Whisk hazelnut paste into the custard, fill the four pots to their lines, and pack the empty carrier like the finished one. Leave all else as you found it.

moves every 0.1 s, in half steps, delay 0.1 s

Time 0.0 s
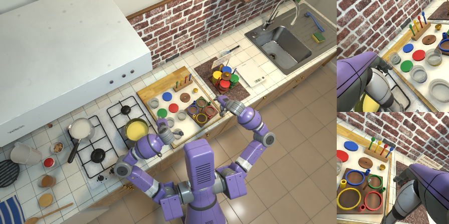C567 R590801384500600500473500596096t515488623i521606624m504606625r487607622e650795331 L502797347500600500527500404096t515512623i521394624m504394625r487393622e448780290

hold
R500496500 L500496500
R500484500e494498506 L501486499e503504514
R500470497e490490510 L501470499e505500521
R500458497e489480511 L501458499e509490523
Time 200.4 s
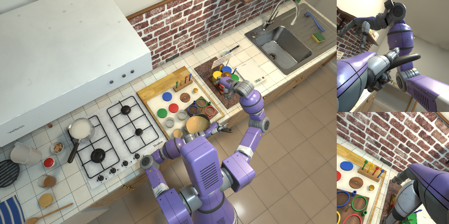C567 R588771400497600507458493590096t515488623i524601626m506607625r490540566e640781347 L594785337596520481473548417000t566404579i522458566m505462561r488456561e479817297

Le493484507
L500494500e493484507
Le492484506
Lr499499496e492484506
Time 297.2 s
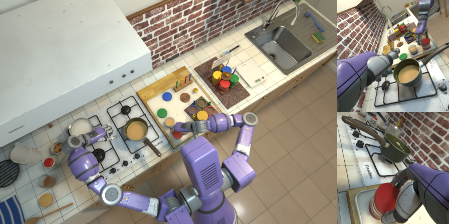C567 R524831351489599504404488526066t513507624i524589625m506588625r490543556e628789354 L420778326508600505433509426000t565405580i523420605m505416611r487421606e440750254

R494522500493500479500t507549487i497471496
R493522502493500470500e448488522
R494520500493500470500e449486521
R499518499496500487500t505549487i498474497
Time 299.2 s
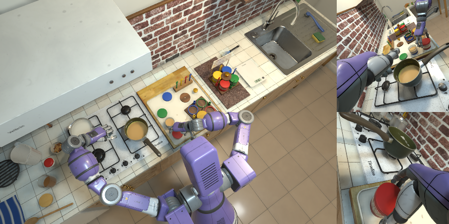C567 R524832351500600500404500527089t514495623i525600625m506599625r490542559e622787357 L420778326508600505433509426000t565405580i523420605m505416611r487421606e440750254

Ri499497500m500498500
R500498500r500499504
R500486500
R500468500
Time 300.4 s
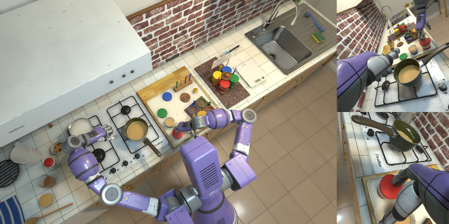C567 R535824348519598495405519526089t515495625i523598625m506599625r490540566e622781357 L420778326508600505433509426000t565405580i523420605m505416611r487421606e440750254

hold
hold
R499502499
R500506500
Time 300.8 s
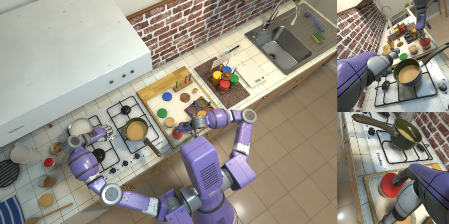C567 R535824348520598494406521526089t515495625i523598625m506599625r490540566e623781357 L420778326508600505433509426000t565405580i523420605m505416611r487421606e440750254

R500510500
R500510500
R499510499
R499510499
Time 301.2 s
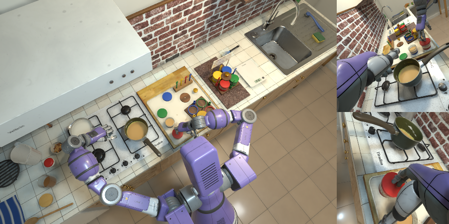C567 R535825348520598495406520526088t515495625i523598625m506598625r490540566e623781357 L420778326508600505433509426000t565405580i523420605m505416611r487421606e440750254

R500512500500500497500
R500516500
R500520500m500502501
R503524500e500502500
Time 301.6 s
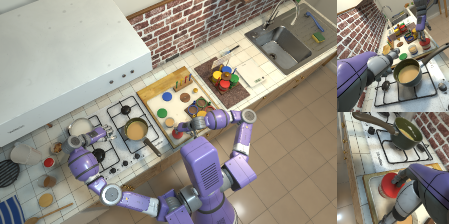C567 R535826348519598496405519526087t515495625i523597625m506596625r490540566e622782357 L420778326508600505433509426000t565405580i523420605m505416611r487421606e440750254

R503526500i500502500
R504528499m501504501
R504532499i501503500m501505502
R503536500i501504500m501506502
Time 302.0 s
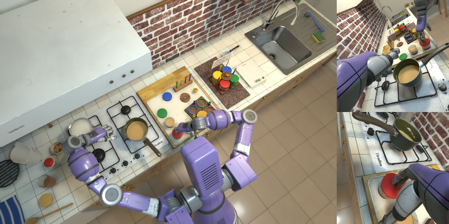C567 R535826348516599496405516527086t515495625i523596626m506595625r490540566e623782356 L420778326508600505433509426000t565405580i523420605m505416611r487421606e440750254

R497502503500500500500i501505499m501507501 L497502503
Rm501509501
R497502503m501508500
Ri500499500m500500499 L500498500
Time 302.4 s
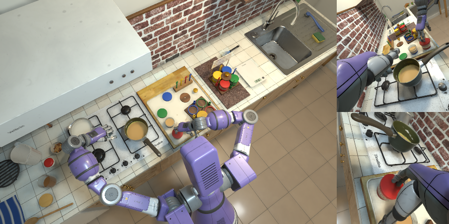C567 R534826349513599497405514527090t515495625i524600625m507600626r490540566e625782356 L419778326508600505433509426000t565405580i523420605m505416611r487421606e440750253

hold
hold
R486498503500500503500m500499500
R472492506502500510500
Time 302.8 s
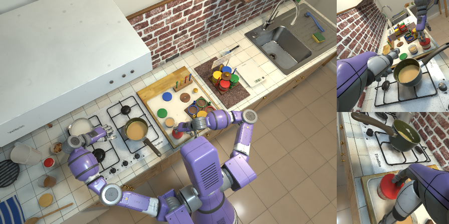C567 R534826348515599497405515527090t515495625i524599625m507600625r490540566e624782356 L419778326508600505433509426000t565405580i523420605m505416611r487421606e440750253

R458488509503500517500m500499500
R455490509504498518500
R466508509503498514500m500499500
R482522504502500507500
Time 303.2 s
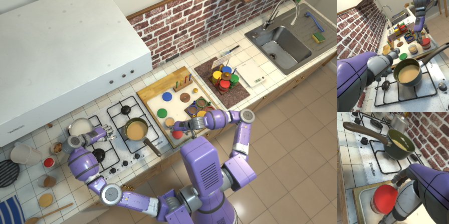C567 R525825350504600499404504526089t515495625i524599625m507599625r490540566e621783357 L419778326508600505433509426000t565405580i523420605m505416611r487421606e440750253

R494520500
hold
hold
hold
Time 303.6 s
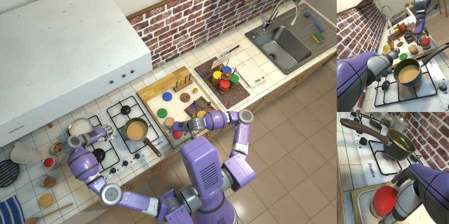C567 R524828351502600499404502526089t515495625i524599625m507599625r490540566e620786357 L420778326508600505433509426000t565405580i523420605m505416611r487421606e440750253

R500506503500500503500
R499514504501500504500t500502500i500497500m500497500
R500518503t500508500i500491500m500491500
R500518500500500503500t500511500i500487500m500488500
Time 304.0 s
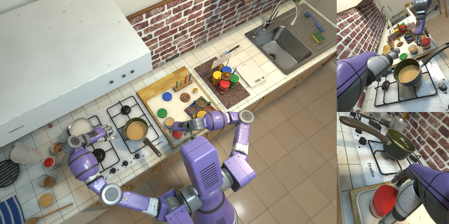C567 R523829351500600500404500526086t515496625i524597625m506597625r490540566e621786357 L420778326508600505433509426000t565405580i523420605m505416611r487421606e440750253

Rt500511500i500488500m500488500
Rt500510499i500495500m500490500
Rt500507500i499496500m500497500
Rt501527499i498487500m500489499r500500497
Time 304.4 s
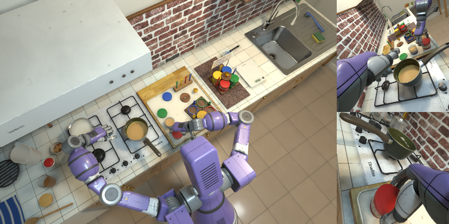C567 R523831351499600500404499526070t515503624i524588625m506587625r490540566e622788357 L419778326508600505433509426000t565405580i523420605m505416611r487421606e440750253

Rt503544493i498478498m499481496
Rt504549490i498475498m499478495
Rt504549488i498473496m499476494r500500497
R499498501
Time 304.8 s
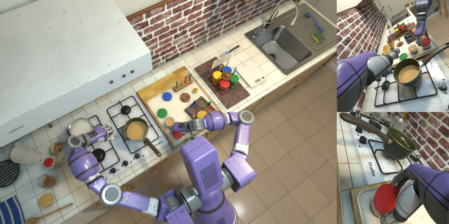C567 R523831351499600500404499526067t515505625i524588625m506587625r490541563e622788357 L420778326508600505433509426000t565405580i523420605m505416611r487421606e440750253

R500476500r500500497
R501448501500502500500r500500497e500470503
R510420507500506500500e504456501
R519408515500514500500r500501497e510454498
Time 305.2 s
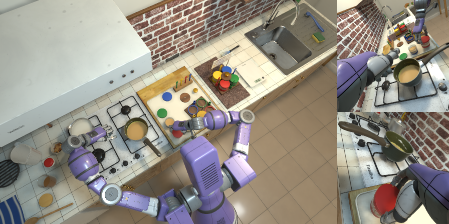C567 R524824351499600500404500527066t515505625i524587625m505587625r490541559e621785357 L419778326508600505433509426000t565405580i523420605m505416611r487421606e440750253

R534420525500524500500
R549446533500532500500
R557468539500538500500r499501499
R557480542500538500500
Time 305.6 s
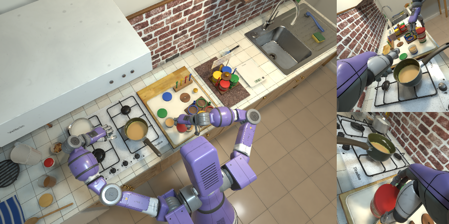C567 R532810357499600500411499545066t515505625i524587625m505586625r490542557e626777355 L419778326508600505433509426000t565405580i523420605m505416611r487421606e440750254

R554486539499538499500
R554488539499538499500
R556488540501538499500
R557488542501538499500
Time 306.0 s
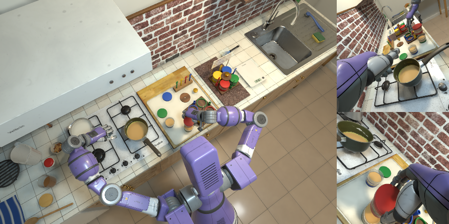C567 R543807365499600499427500568066t515505625i524587625m505586625r489542557e635776351 L419778326508600505433509426000t565405580i523420605m505416611r487421606e440750253

R556486540501538499500
R556486540500538500500e528488480
R554488539500538500500
R557488539499538499500
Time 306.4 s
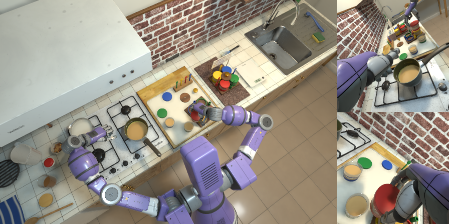C567 R555804374499600500448500585066t515505625i524587625m505586625r489542557e641775347 L419778326508600505433509426000t565405580i523420605m505416611r487421606e440750253

R557488539499538499500
R554486539501538499500
R554486539501538499500
R554486539500536500500
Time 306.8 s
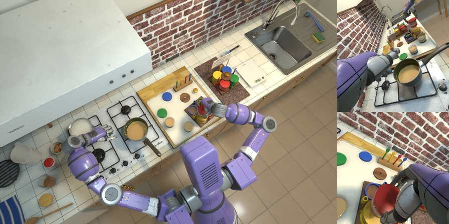C567 R567802382500600500474500596066t515505625i524587625m505586625r489542557e645775343 L420778326508600505433509426000t565405580i523420605m505416611r487421606e440750253

R556488540500538500500
R554494539501538499500
R553518537500536497500
R549548533500532497500
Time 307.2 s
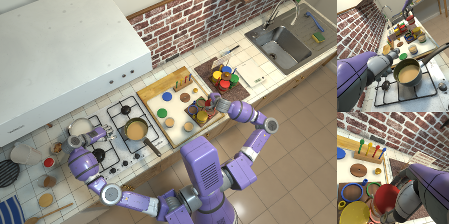C567 R579800391499600500501500600066t515505625i524587625m505586625r489542557e647775342 L420778326508600505433509426000t565405580i523420605m505416611r487421606e440750253

R531578522500520500500
R514592511500510500500
R504586501
R499562499
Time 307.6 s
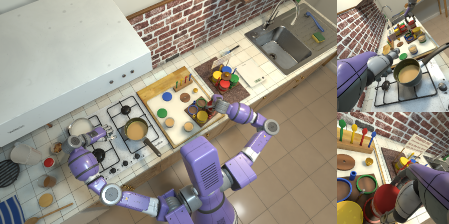C567 R585817395500600499514501599066t515505625i524587625m505586625r489542557e650778339 L420778326508600505433509426000t565405580i523420605m505416611r487421606e440750253

R499532499
R500510500
hold
hold
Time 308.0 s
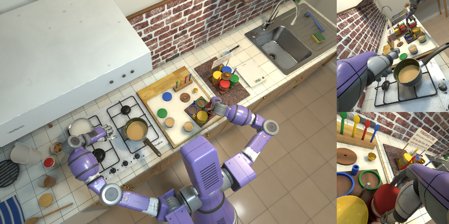C567 R584823395500600499514501599066t515505625i524587625m505586625r489542557e650780339 L420778326508600505433509426000t565405580i523420605m505416611r487421606e440750253

R500502500
R501504501
R503508503501500501500
R501508501
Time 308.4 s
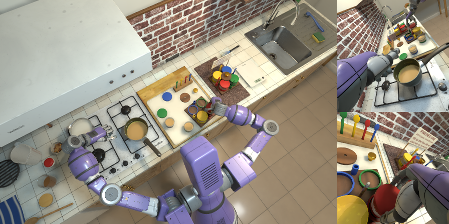C567 R585823395500600499514501599066t515505625i524587625m505586625r489542557e650780339 L419778326508600505433509426000t565405580i523420605m505416611r487421606e440750253

R501510499
R500510500
R500508500
R500508500
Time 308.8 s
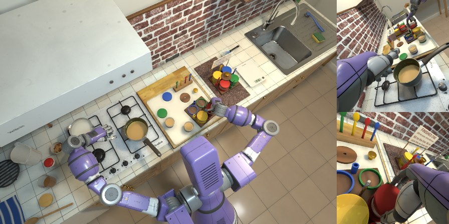C567 R585826395500600500514500599066t515505625i524587625m505586625r489542557e651781338 L420778326508600505433509426000t565405580i523420605m505416611r487421606e440750253

R500508500
R500510500
R499508499
R500498500
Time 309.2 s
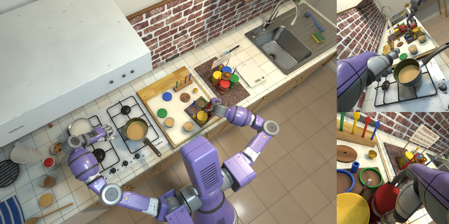C567 R585827395499600500514500599066t514505625i524587625m505586625r489542557e651781338 L420778326508600505433509426000t565405580i523420605m505416611r487421606e440750253

hold
hold
hold
hold
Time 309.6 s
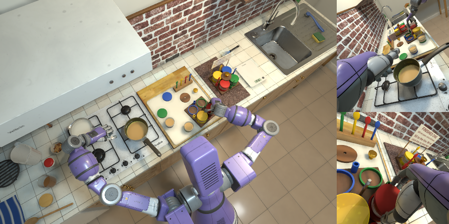C567 R585827395499600500514500599066t514505625i524587625m505586625r489542557e651781338 L420778326508600505433509426000t565405580i523420605m505416611r487421606e440750253

hold
R499500499t502535495i498481499m501483497r500501499
Rt500510500i499495500m500495500r500501500
Rt500499500i500501500m500501500r500499500
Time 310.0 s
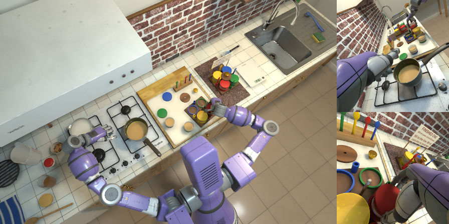C567 R585827395499600500514500599067t514505625i524587625m506587625r489543556e651781338 L420778326508600505433509426000t565405580i523420605m505416611r487421606e440750253

Rt500499500i500501500r500499501
Rt500499500i500502500m500502500
Rt500499500i500502500m500502500
Rt501494499i500506500m500506500r500500502
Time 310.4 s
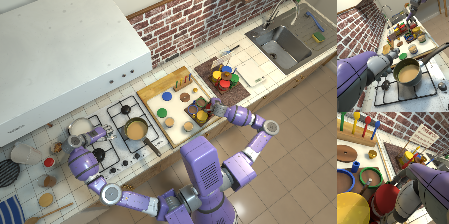C567 R585827395500600500514500599072t514502624i524590625m505589625r489542557e651781338 L420778326508600505433509426000t565405580i523420605m505416611r487421606e440750253

Rt501492499i500509500m500510500r500499505
Rt501495500i500506500m501507500r501498506
Ri500501500m501502500r501499506
Rt500501501r500499504
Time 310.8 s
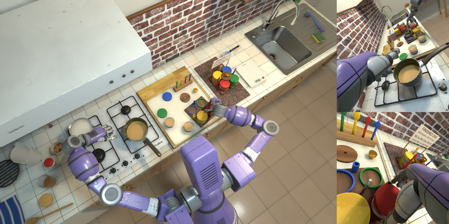C567 R585827395499600500514500599087t515495624i524598625m506598625r490541562e651781338 L420778326508600505433509426000t565405580i523420605m505416611r487421606e440750253

Rt500502500i500499500r500500503
hold
hold
hold
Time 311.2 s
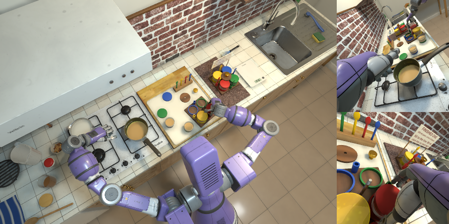C567 R585827395499600500514500599084t515497624i524596625m506596625r490540566e651781338 L420778326508600505433509426000t565405580i523420605m505416611r487421606e440750253

R496476501
R489454506t500499500i500501500m500501500
R462448516500496500500
R434458528499494499500
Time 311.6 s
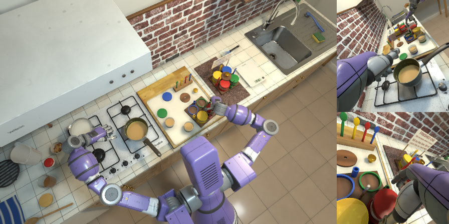C567 R583821396499600500514500599085t515497624i524597625m506597625r490540566e650780339 L420778326508600505433509426000t565405580i523420605m505416611r487421606e440750253

R411474537499492499500
R406490540500490500500
R402496541503490500500e414500551
R402498541503490500500e412496545
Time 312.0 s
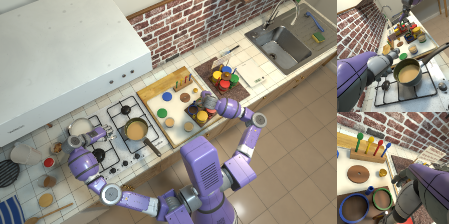C567 R565816403500600499507501600086t515496624i524597625m506597625r490540566e636781350 L419778326508600505433509426000t565405580i523420605m505416611r487421606e440750253

R403498542501490501500
R403498542500490500500
R404496541500492500500
R403496540501492501500
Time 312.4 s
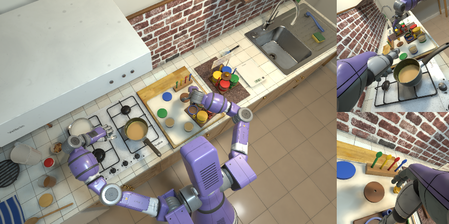C567 R544815412500600499500501600086t515497624i524597625m506597625r490540566e617780359 L420778326508600505433509426000t565405580i523420605m505416611r487421606e440750253

R406498540503490500500
R402498541503490500500e400488506
R404502541501490501500
R404508541501490501500
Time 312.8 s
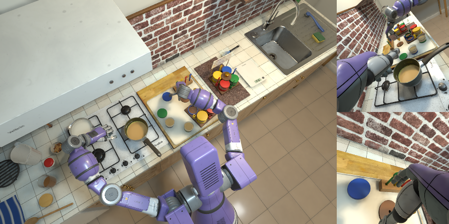C567 R524815420501600499494501600086t515497624i524597625m506597625r490540566e595779362 L420778326508600505433509426000t565405580i523420605m505416611r487421606e440750253

R418536535501492501500
R433562529503494500500
R461586520
R485592510
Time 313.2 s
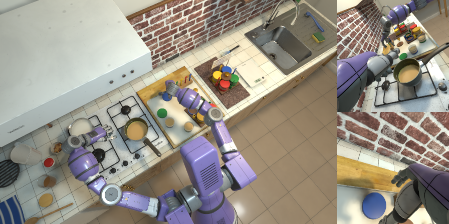C567 R508824427501600499488501599086t515497624i524597625m506597625r490540566e574780359 L419778326508600505433509426000t565405580i523420605m505416611r487421606e440750253

R497584503501500501500
R500560500
R500534500
hold
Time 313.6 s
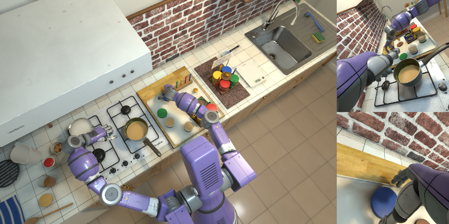C567 R507839428500600500488500599086t515497624i524597625m506597625r490540566e570788357 L420778326508600505433509426000t565405580i523420605m505416611r487421606e440750253

hold
hold
R501506499
R501512493500498500500
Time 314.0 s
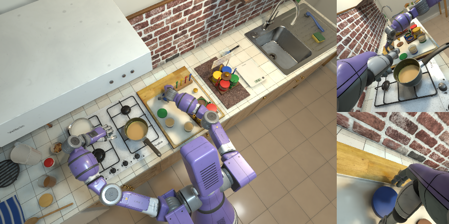C567 R507839428500600500488500599086t515497624i524597625m506597625r490540566e570789357 L420778326508600505433509426000t565405580i523420605m505416611r487421606e440750253

R501512487
R503506483e521500507
R504506482e521498507
R503506483
